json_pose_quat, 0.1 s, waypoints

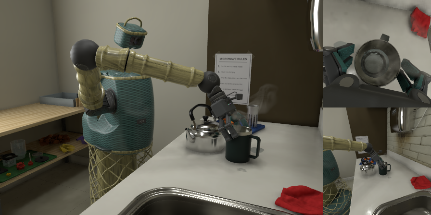R 873 10 97, 55 16 -82, 28 -96 0, 112. Camera 1461 -789 407, -79 58 -21, 60 80 0
{"arm": {"position": [0.873, 0.010, 0.097], "rotation": [0.044, -0.944, -0.133, -0.299], "gripper": 0.112}}

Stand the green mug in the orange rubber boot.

{"arm": {"position": [0.875, 0.010, 0.086], "rotation": [0.044, -0.944, -0.130, -0.301]}}
